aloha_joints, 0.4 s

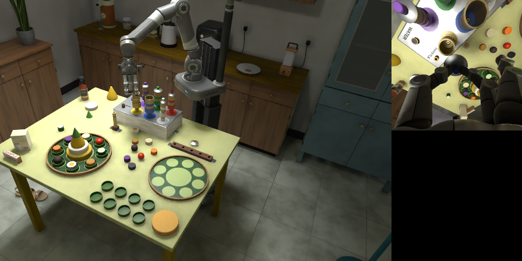R joints 37 11 32 115 -20 63 -93, 515 -52 1165, 3 6 -100, 31 95 6, 12, tips 0 -20 176, 30 95 176, 0 15 178, -30 95 176. Torso joints 872. Base. Camera 1183 1558 2133, -49 -63 -60, -82 56 8
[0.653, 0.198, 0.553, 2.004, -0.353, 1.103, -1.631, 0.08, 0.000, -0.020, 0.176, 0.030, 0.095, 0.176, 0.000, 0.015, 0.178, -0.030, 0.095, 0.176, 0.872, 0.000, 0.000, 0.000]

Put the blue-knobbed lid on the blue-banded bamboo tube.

[0.631, -0.020, 0.593, 2.188, -0.215, 1.116, -1.646, 0.00, 0.000, -0.013, 0.173, 0.030, 0.095, 0.176, 0.000, 0.004, 0.174, -0.030, 0.096, 0.176, 0.872, 0.000, 0.000, 0.000]
